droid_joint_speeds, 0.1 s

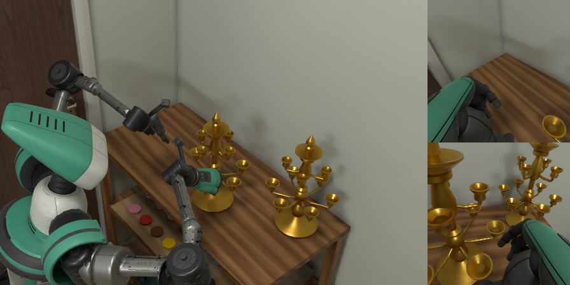R joints 121 44 -91 123 62 -72 113, 530 -13 183, 18 49 -85, 95 -30 3, 38, tips 15 10 125, 15 83 125, 6 43 74, -10 40 66, -21 39 59. L joints 158 50 -115 129 84 -106 157, 475 217 236, 50 -6 -86, -15 -99 -2, 29, tips 15 -16 125, 15 -77 125, 7 -43 74, -10 -40 66, -21 -39 59. Torso joints 156. Base. Camera -43 -1169 1336, 36 71 -61, 90 -43 4

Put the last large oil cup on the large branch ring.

[0.08, 0.56, 0.19, 0.17, 0.29, -0.08, -0.35, 0.60, 0.000, 0.000, 0.000, 0.000, 0.000, 0.000, 0.000, 0.000, 0.000, 0.000, 0.000, 0.000, 0.000, 0.000, 0.000, 0.01, 0.22, -0.05, 0.24, -0.08, -0.03, 0.04, 0.70, 0.000, 0.000, 0.000, 0.000, 0.000, 0.000, 0.000, 0.000, 0.000, 0.000, 0.000, 0.000, 0.000, 0.000, 0.000, 0.000, 0.000, 0.000, 0.00]
